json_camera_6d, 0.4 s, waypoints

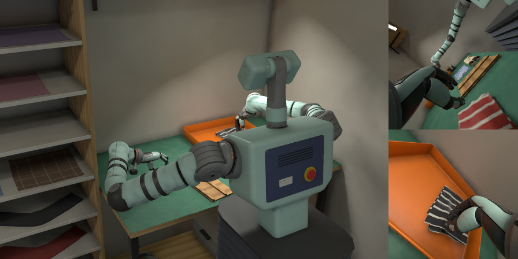R 225 13 2149, 3 94 35, -47 -30 83, 1, tips 13 33 104, 18 47 105, 4 46 105. L -129 160 1758, 40 70 60, -78 60 -18, 30, tips 13 -18 105, 18 -60 106, 4 -60 105. Base. Camera 1013, 2 -90 -44
{"right": {"position": [0.225, 0.013, 2.149], "rotation": [-0.883, 0.187, -0.431, -0.469, -0.298, 0.831], "gripper": 0.001, "thumb": [0.013, 0.033, 0.104], "index": [0.018, 0.047, 0.105], "middle": [0.004, 0.046, 0.105]}, "left": {"position": [-0.129, 0.160, 1.758], "rotation": [0.483, 0.395, -0.781, -0.781, 0.598, -0.180], "gripper": 0.030, "thumb": [0.013, -0.018, 0.105], "index": [0.018, -0.060, 0.106], "middle": [0.004, -0.060, 0.105]}, "base": [0.000, 0.000, 0.000]}

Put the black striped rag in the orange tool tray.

{"right": {"position": [0.234, 0.048, 2.143], "rotation": [-0.882, 0.188, -0.431, -0.464, -0.202, 0.862], "gripper": 0.004, "thumb": [0.013, 0.031, 0.104], "index": [0.018, 0.047, 0.106], "middle": [0.004, 0.048, 0.106]}, "left": {"position": [-0.129, 0.160, 1.758], "rotation": [0.483, 0.395, -0.781, -0.781, 0.599, -0.179], "gripper": 0.030, "thumb": [0.013, -0.018, 0.105], "index": [0.018, -0.060, 0.106], "middle": [0.004, -0.061, 0.106]}, "base": [0.000, 0.000, 0.000]}
